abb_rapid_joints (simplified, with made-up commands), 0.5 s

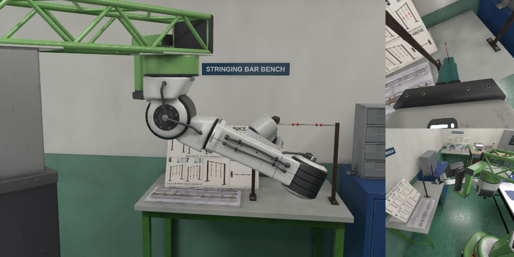R joints 55 66 -95 124 29 -63 -128, 914 85 1018, 72 33 -61, 39 -92 -3, 0. Torso joints 428. Base. Camera -325 -743 1337, 69 71 -14, 71 -70 0
MoveAbsJ [54.7,65.5,-94.5,124.0,28.7,-62.7,-127.7], v10, fine, tool0;
g_MoveTo 0.5;
Set_torso [427.9];
Set_base [0.0,0.0,0.0];

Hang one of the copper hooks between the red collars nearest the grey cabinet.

MoveAbsJ [63.7,65.5,-93.7,111.6,31.7,-27.3,-144.0], v300, fine, tool0;
g_MoveTo 0.0;
Set_base [0.1,-0.2,0.0];
